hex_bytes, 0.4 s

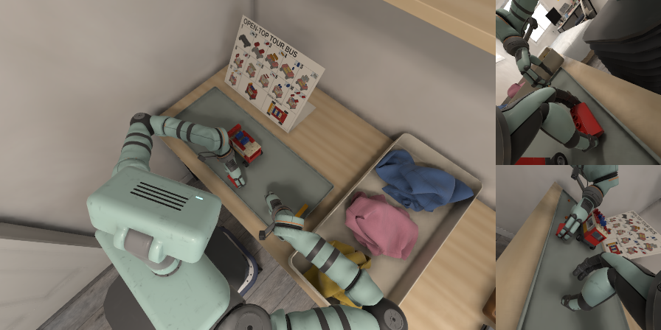R 48 839 188, 0 100 3, -24 -3 97, 38, tips 13 14 105, 20 64 105, 5 65 105. L -89 873 311, 0 100 0, -63 0 77, 58, tips 13 -5 105, 20 -76 105, 5 -76 105. Base. Camera 897, -4 92 39, 100 4 0

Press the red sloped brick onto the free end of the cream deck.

8008008008008008008628008008008008008008008008007CF80266480480851877E8008008007FE8137F38078107F5800800800
